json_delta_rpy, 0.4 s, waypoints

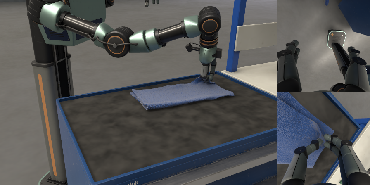R 680 -114 997, 0 35 -94, 17 92 34, 1, tips 0 -10 147, 12 8 147, -12 7 148. L 314 327 1220, 0 0 -100, 0 -100 0, 126, tips 0 75 145, 12 -74 147, -12 -74 147. Camera 785 -1105 1350, -33 86 -39, 94 35 -1

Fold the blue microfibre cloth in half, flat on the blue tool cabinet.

{"right": {"rotation": {"roll": 0.1, "pitch": -0.1, "yaw": 0.0}, "grip": 0.12, "thumb": {"thumb_x": 0.0, "thumb_y": -9.5, "thumb_z": -1.0}, "index": {"index_x": 0.0, "index_y": 11.1, "index_z": 0.0}, "middle": {"middle_x": 0.0, "middle_y": 11.0, "middle_z": -1.0}}, "left": {"position": {"x": 0.7, "y": -0.5, "z": -0.2}, "rotation": {"roll": 0.1, "pitch": 0.0, "yaw": 0.0}}}
